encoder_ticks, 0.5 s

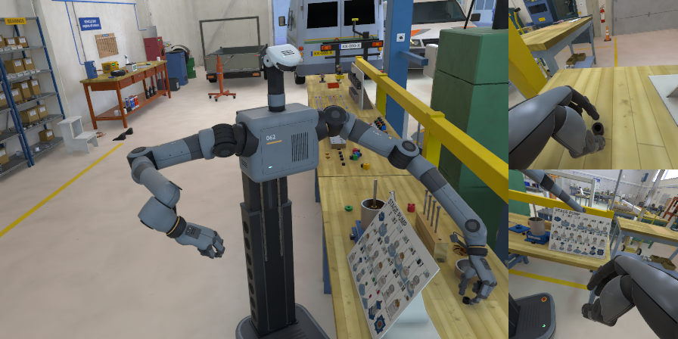R joints -39 75 35 119 123 -78 -36, 332 -381 283, -32 27 -91, 64 77 0, 24, tips 17 26 124, 25 67 125, 6 67 125, -13 40 66. L joints 47 52 -71 44 136 -32 -27, 631 391 24, -7 -43 -90, -100 2 7, 16, tips 17 -24 123, 25 -69 125, 6 -44 75, -13 -40 67. Torso joints 800. Base. Camera 1285 -594 933, -86 34 -38, 39 92 -7
1605,2904,2449,3397,3451,1159,1635,24,17,26,124,25,67,125,6,67,125,-13,40,66,2578,2643,1235,2546,3590,1681,1744,16,17,-24,123,25,-69,125,6,-44,75,-13,-40,67,800,0,0,2048

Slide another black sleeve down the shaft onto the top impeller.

1605,2905,2448,3397,3451,1159,1635,24,17,26,124,25,68,125,6,68,125,-13,40,67,2575,2627,1247,2522,3588,1674,1731,6,17,-30,123,24,-60,125,6,-44,75,-13,-40,66,800,0,0,2048
